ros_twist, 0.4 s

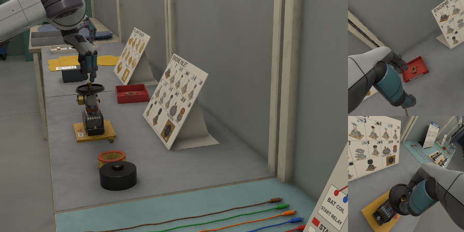R 592 -61 222, -1 -1 -100, 38 -92 0, 10, tips 21 36 153, 23 80 155, 9 54 92. L 615 337 305, 0 0 -100, -100 5 0, 80, tips 21 -8 153, 34 -108 155, 9 -108 154. Base. Camera 382 -1827 628, 28 91 -31, 95 -31 -3

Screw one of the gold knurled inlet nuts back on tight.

right_twist: {linear: {x: -0.001, y: -0.001, z: -0.002}, angular: {x: 0.01, y: 0.00, z: 2.10}}
right_gripper: {position: 0.011}
right_thumb: {thumb_x: 0.000, thumb_y: 0.000, thumb_z: 0.000}
right_index: {index_x: 0.000, index_y: 0.000, index_z: 0.000}
right_middle: {middle_x: 0.000, middle_y: 0.000, middle_z: 0.000}
left_twist: {linear: {x: 0.000, y: 0.000, z: 0.000}, angular: {x: 0.00, y: 0.00, z: 0.00}}
left_gripper: {position: 0.080}
left_thumb: {thumb_x: 0.000, thumb_y: 0.000, thumb_z: 0.000}
left_index: {index_x: 0.000, index_y: 0.000, index_z: 0.000}
left_middle: {middle_x: 0.000, middle_y: 0.000, middle_z: 0.000}
cmd_vel: {linear: {x: 0.000, y: 0.000}, angular: {z: 0.000}}
